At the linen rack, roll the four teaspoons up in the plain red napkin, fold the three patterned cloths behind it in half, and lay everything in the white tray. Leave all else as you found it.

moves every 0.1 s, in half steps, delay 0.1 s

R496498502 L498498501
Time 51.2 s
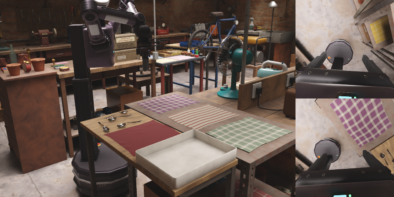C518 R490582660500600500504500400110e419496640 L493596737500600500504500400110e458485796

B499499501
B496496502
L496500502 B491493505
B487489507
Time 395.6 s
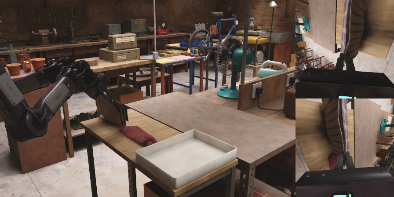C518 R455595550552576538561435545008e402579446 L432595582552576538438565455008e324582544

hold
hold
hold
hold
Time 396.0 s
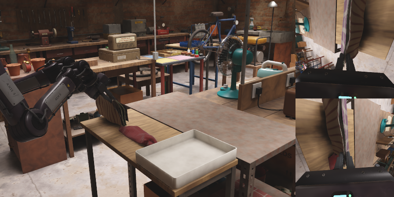C518 R455595550552576538561435545008e402579446 L432595582552576538438565455008e324582544

hold
hold
hold
hold
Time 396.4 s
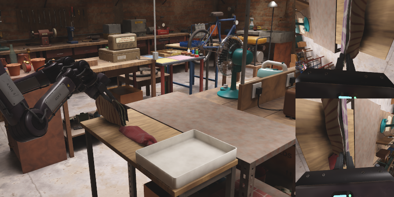C518 R455595550552576538561435545008e402579446 L432595582552576538438565455008e324582544

hold
hold
hold
hold
R497490499e498494505 L497490499e507492501
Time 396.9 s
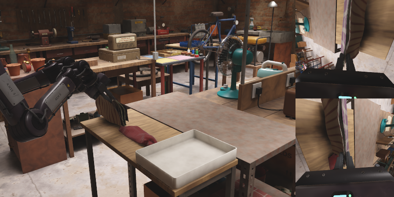C518 R455595550552576538561435545008e402579446 L432595582552576538438565455008e324582544

R497476499e498478505 L497476499e507476501
R497460499e498464505 L497460499e508462502
R497450499e499460507 L497450499e508456507
R499450498e499460507 L497450499e508456507
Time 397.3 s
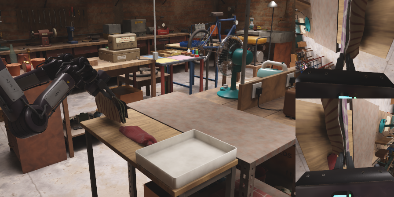C518 R455590551552576538561435545008e402574447 L432590582552576538438565455008e325578545

R499456498e497460506 L497456499e505458502
R497464499e496460505 L497466499e503460494
R497478499e496466502 L497478499e502466487
Le503484489
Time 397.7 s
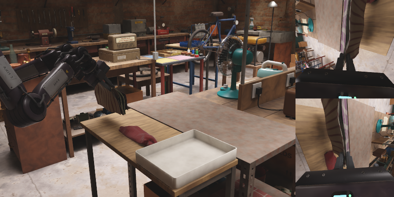C518 R455580551552576538561435545008e402565447 L432581582552576538438565455008e325569545

hold
hold
hold
hold
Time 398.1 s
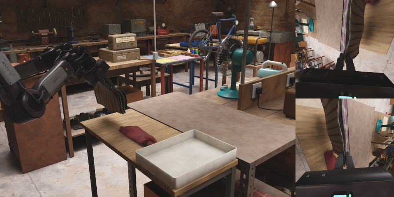C518 R455580550552576538561436545008e402563446 L432580582552576538438565455008e325567544

hold
B501500499
B504500493
B509500482
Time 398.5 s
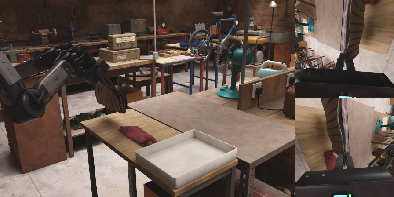C518 R455579550552576538561435545008e402563446 L432580582552576538438565455008e325567544

B515500470
B521501459
B526501450
B530500442
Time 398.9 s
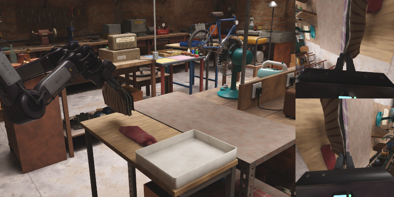C518 R465579543555576533565435540008e404563444 L445580576556576533435565460008e336567547

R496498497501502502500 B533499435
B535499430
B537499426
R498498496 B539499424
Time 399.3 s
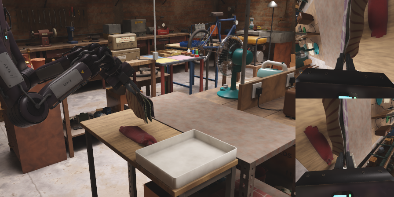C518 R488579522560577522572436526008e408563437 L475580559561576521428564473008e361567552

B539499423
B538499425
B536499428
B534499433
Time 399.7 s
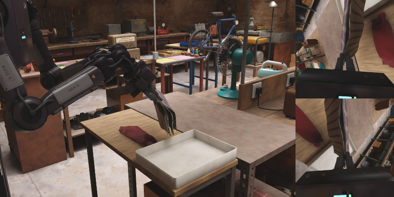C518 R508580491564577507576436509008e411563427 L504580530564577507424564491008e392567550

B530500439
B526500448
B522500457
B517500467
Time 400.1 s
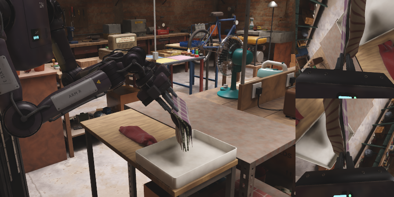C518 R519580463564577495577436494008e411563419 L522580502564577494424564506008e416567544

B511501477
B506501488
hold
hold
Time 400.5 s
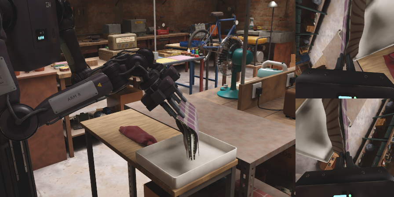C518 R522580451563577490576436488008e411563416 L528580490563577490424564512008e425567540

hold
hold
hold
hold
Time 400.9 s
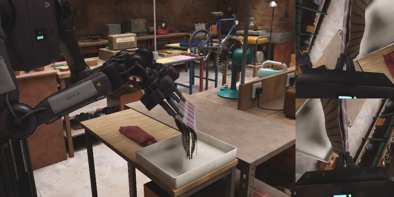C518 R521579452563577490576436488008e411563416 L528580491564576490424564511008e425567539

hold
hold
L496498502500500500500
hold
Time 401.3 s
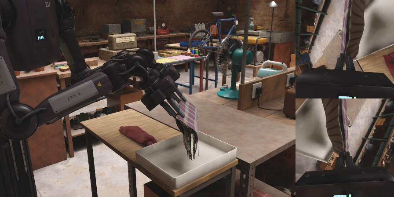C518 R522579452563577490576436488008e411563416 L528580490564576490424564511008e425567539

hold
hold
hold
hold
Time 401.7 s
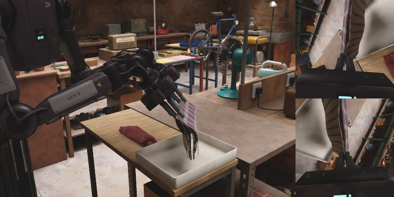C518 R522580452563577490576436488008e411563416 L528580490563577490424564511008e425567539

hold
hold
hold
hold
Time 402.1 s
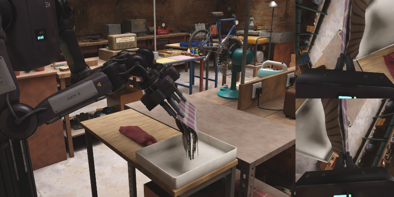C518 R522579452563577490576436488008e411563416 L528580490563577490424564511008e425567539

hold
hold
hold
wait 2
Le508498518
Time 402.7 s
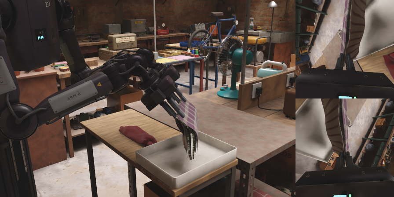C518 R522579452563577490576436488008e411563416 L528580490563577490424564511008e425567539

Le515498540
L498498501e514496542
Le511496537
Le511496533
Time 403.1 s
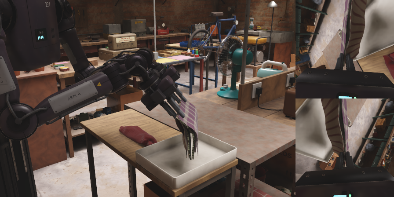C518 R522579452563577490576436488008e411563416 L528580490564577490424564511008e428566547

Le510496526
Le509494525
Le510492522
Le511492519
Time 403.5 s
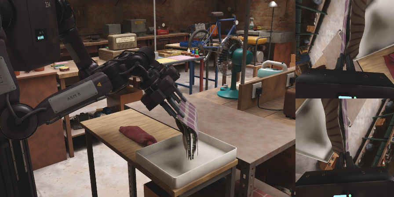C518 R522579452563577490576436488008e411563416 L528580490564576490424564511008e431565555

Le513492516
Le514494513
Re502504515
Re500506525
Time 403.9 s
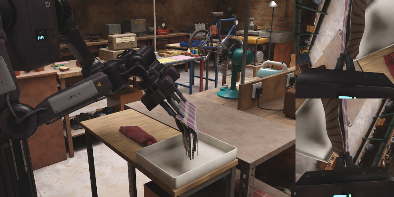C518 R522579452563577490576436488008e411563416 L528580491564576490424564511008e433563559

Re502506529
Re503506530
Re504504532
Re505504534
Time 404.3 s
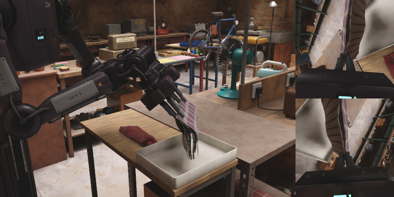C518 R522579452563577490576436488008e410565422 L528580491564577490424564511008e433563559

R497498499501508502500 L505498497501508502500
R495498498500518504500 L514498492502518504500e493508463
R493498495500524504500 L519500489503522505500
R493500495503524505500 L521498488503524505500
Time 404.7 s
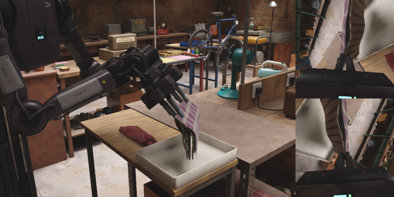C518 R521579452561578485576437482008e414564422 L530580490561578485424563518008e432564556

R492500498503522505500 L521498488502524504500
R490498499503522505500 L519498489502522504500
R491500500503522505500 L518498490503522505500
R492500502503522505500 L517500489503522505500
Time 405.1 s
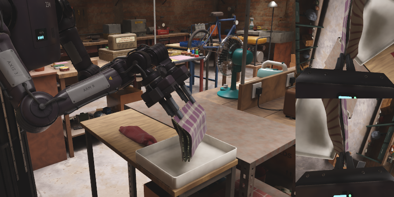C518 R520580451555580476574440468008e423557416 L536580487554580476426559532008e432564544

R493500499503522505500 L517500489505520504500
R493498499505520504500 L517500489505520504500
R492500502505520504500 L516498487503520505500
R492500502503520505500 L514500488503518505500
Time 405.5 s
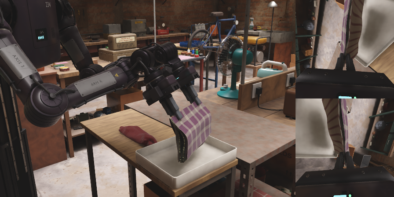C518 R519580451547583470570444456008e430552415 L540581484547583470430555544008e436562535

R493500504503518505500e527484515 L512500489504518503500
R493500504505518504500e523486517 L512500489504518503500
R493502504505518504500 L512502489505518504500
R493506504505518504500 L510506490505518504500
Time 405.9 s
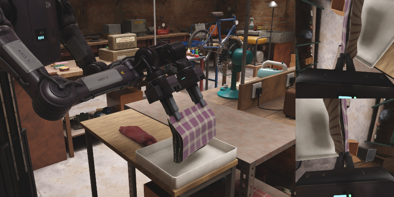C518 R518581452540585466565448445008e436548416 L543581481539585466435552555008e442558530

R493510504505516504500 L510510490506516503500
R493514504505516504500 L509514488505516502500
R495518503505516504500 L509518491504516503500
R496522505506514503500 L507522492505514504500
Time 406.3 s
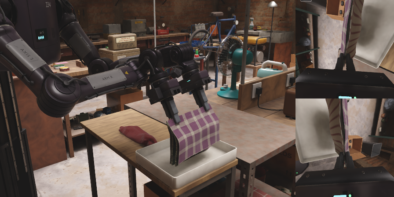C518 R517584452532588464559452435008e438547419 L546584479533588465441548565008e448553528

R494524506506514503500 L507524492505514504500
R495526503504514503500 L506526490505514502500
R495518503504510503500 L503518494503510501500
hold
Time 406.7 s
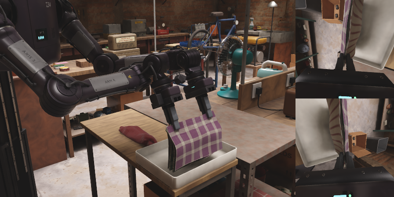C518 R517590453526590464554456428008e437549424 L548590476526590465446544572008e453549529

R496498500
hold
L496498500502502499500
R497498499500502500500 L497498499
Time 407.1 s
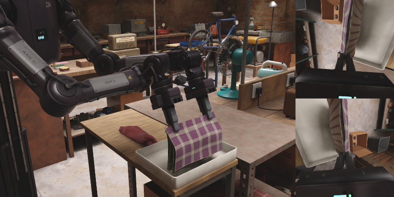C518 R517591453526590465553456428008e437549424 L548591477526590464446544572008e454548529

hold
hold
hold
R496496500
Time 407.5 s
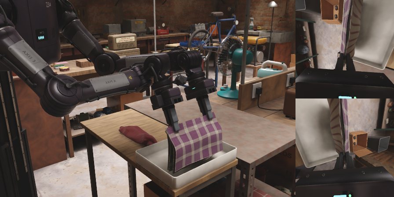C518 R517591453525590465553456427008e437549425 L549591476526590464447544572008e454548529

hold
hold
hold
hold
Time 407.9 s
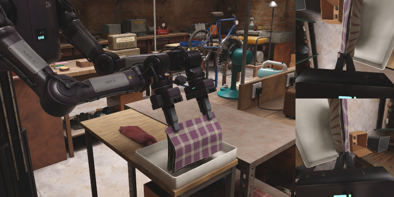C518 R517591453526590465553456427008e437549425 L548591476526590464447544572008e454548529

hold
hold
hold
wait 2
R504504491 L502504492
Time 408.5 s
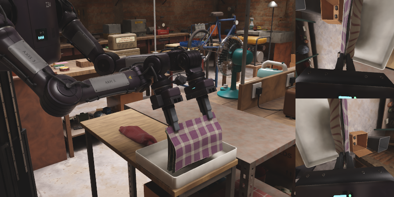C518 R517591453526590465553456427008e437549425 L548591476526590464447544572008e454548529

R510510481503500501500 L509510484503500501500
R512510480 L512510480
R512508480 L512508480503500501500
R510504481 L510506481
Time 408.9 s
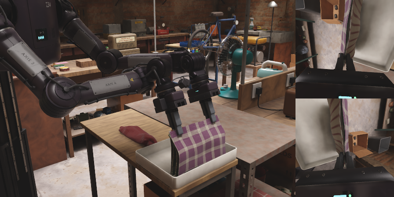C518 R520593450525591466554458427008e436551426 L551593473525590465446543573008e457545528

R510502481 L510502481
R510500481 L510500481
R508500482 L508500482
R507502484 L505500488
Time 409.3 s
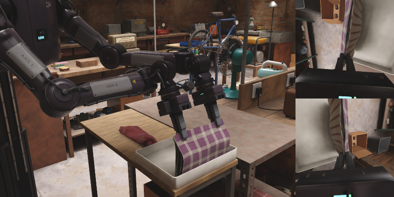C518 R523594446525590466554457427008e435552428 L554594468525591466446542573008e461540526

R504502491 L503500494
R499504498 L499504498
R495508503 L495508503
R490514508 L490516510499502498500
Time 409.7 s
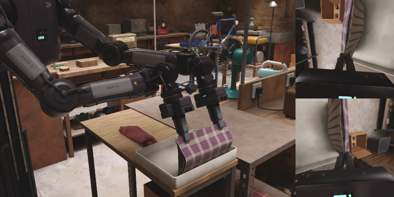C518 R524596444525590466554457427008e434552429 L556595467525591466446542573008e463537525

R488520511 L485520515
R485522515499502498500 L485522518499500498500
R483522519 L483524519499500498500
R489514513 L487516514
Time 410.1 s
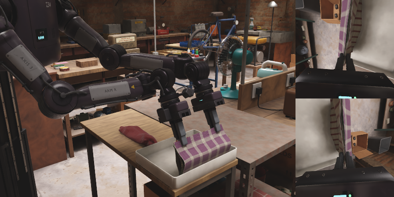C518 R522600447526590465553456427008e432554431 L553600470526590465446544572008e460541527

R494502506500500500500
R497498499
hold
hold
